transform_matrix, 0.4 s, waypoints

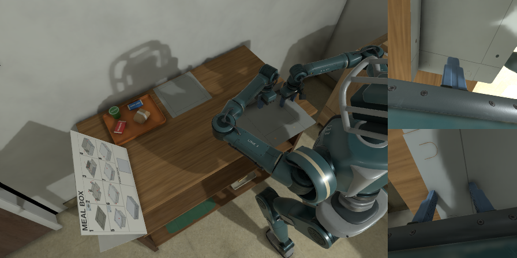R 440 -130 13, 1 0 -100, 1 100 0, 60. L 445 55 108, 1 1 -100, -100 -2 -1, 0. Base. Camera -83 639 1075, 51 -22 -83, -50 -86 -8
right matrix: -1.000 0.015 0.009 0.440 0.015 1.000 0.001 -0.130 -0.009 0.002 -1.000 0.013; gripper: 0.060
left matrix: 0.016 -1.000 0.008 0.445 -1.000 -0.015 0.009 0.055 -0.009 -0.008 -1.000 0.108; gripper: 0.000
base: 0.000 0.000 0.000

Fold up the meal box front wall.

right matrix: -1.000 0.012 0.008 0.440 0.012 1.000 0.001 -0.131 -0.008 0.001 -1.000 0.009
left matrix: 0.015 -1.000 -0.002 0.329 -1.000 -0.015 0.015 0.052 -0.015 0.002 -1.000 0.106
